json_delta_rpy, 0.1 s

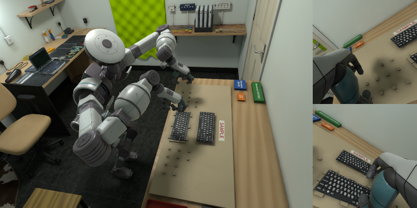R 604 -197 151, 0 1 -100, 99 -12 0, 30, tips 24 23 135, 24 93 136, 8 54 93. L 614 117 120, 0 0 -100, -100 -6 0, 30, tips 24 -23 135, 25 -93 136, 9 -54 93. Camera 780 -1047 964, -24 72 -65, 97 21 -11

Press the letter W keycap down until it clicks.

{"done": true}
